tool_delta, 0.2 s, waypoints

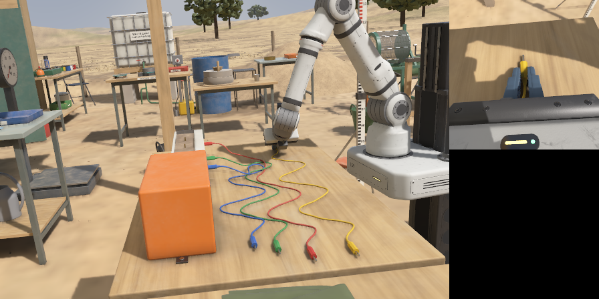R 158 414 1452, -7 61 79, 100 -1 9, 11. Camera 431, -2 27 96, 100 8 0

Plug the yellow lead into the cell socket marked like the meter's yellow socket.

R528493474524500488489
